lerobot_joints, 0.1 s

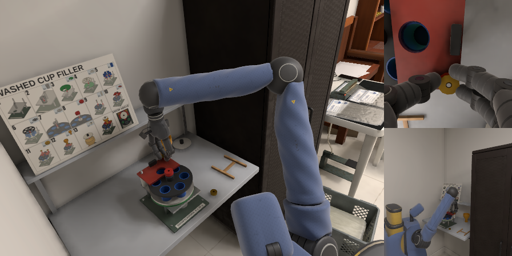R joints 153 18 -122 98 -77 57 153, 654 -56 171, 0 0 -100, 99 11 0, 14, tips 0 -21 176, 15 10 176, -15 22 178. Torso joints 227. Base. Camera -143 290 838, 71 -45 -54, -58 -81 -10
{"j1.pos": 153.2, "j2.pos": 17.6, "j3.pos": -122.2, "j4.pos": 97.6, "j5.pos": -76.9, "j6.pos": 57.2, "j7.pos": 152.6, "grip.pos": 9, "thumb_x.pos": 0.0, "thumb_y.pos": -20.6, "thumb_z.pos": 175.6, "index_x.pos": 15.2, "index_y.pos": 10.4, "index_z.pos": 176.4, "middle_x.pos": -15.2, "middle_y.pos": 21.5, "middle_z.pos": 178.4, "t1.pos": 227.2, "forward.pos": 0.0, "left.pos": 0.0, "turn_left.pos": 0.0}

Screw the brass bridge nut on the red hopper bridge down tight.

{"j1.pos": 153.4, "j2.pos": 17.4, "j3.pos": -122.6, "j4.pos": 97.5, "j5.pos": -77.3, "j6.pos": 57.4, "j7.pos": 151.9, "grip.pos": 8, "thumb_x.pos": 0.0, "thumb_y.pos": -21.6, "thumb_z.pos": 175.6, "index_x.pos": 15.2, "index_y.pos": 11.4, "index_z.pos": 176.3, "middle_x.pos": -15.2, "middle_y.pos": 22.5, "middle_z.pos": 178.4, "t1.pos": 227.2, "forward.pos": 0.0, "left.pos": 0.1, "turn_left.pos": 0.0}
